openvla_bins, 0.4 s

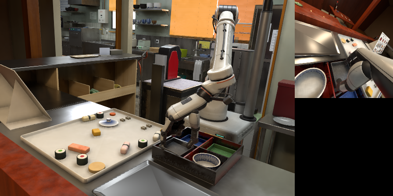R 119 173 920, -6 96 28, -99 -3 -11, 40, tips 25 31 174, 21 124 178, 9 61 105, -14 57 93, -31 56 85. Base. Camera 1407, 5 -96 -28

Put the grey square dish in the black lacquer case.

125 144 132 128 128 128 184 128 128 128 129 129 128 128 128 128 128 128 128 128 128 128 128 128 128
